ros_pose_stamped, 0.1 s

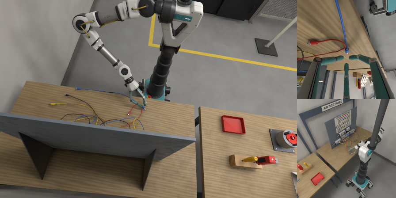R 395 -132 852, 45 58 -68, -52 79 33, 22, tips 0 -17 199, 15 8 199, -15 9 199. Base. Camera 907 -191 1964, -45 7 -89, -10 99 13
pose: {position: {x: 0.3949, y: -0.1321, z: 0.8517}, orientation: {x: -0.201, y: 0.895, z: 0.252, w: 0.309}}
gripper: {position: 0.0216}
thumb: {thumb_x: 0.0000, thumb_y: -0.0172, thumb_z: 0.1992}
index: {index_x: 0.0147, index_y: 0.0084, index_z: 0.1993}
middle: {middle_x: -0.0151, middle_y: 0.0088, middle_z: 0.1990}
base: {forward: 0.0000, left: 0.0000, turn_left: 0.000}

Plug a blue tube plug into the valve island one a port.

pose: {position: {x: 0.3991, y: -0.1268, z: 0.8287}, orientation: {x: -0.213, y: 0.892, z: 0.257, w: 0.305}}
gripper: {position: 0.0181}
thumb: {thumb_x: 0.0000, thumb_y: -0.0142, thumb_z: 0.1983}
index: {index_x: 0.0111, index_y: 0.0065, index_z: 0.1984}
middle: {middle_x: -0.0129, middle_y: 0.0077, middle_z: 0.1984}
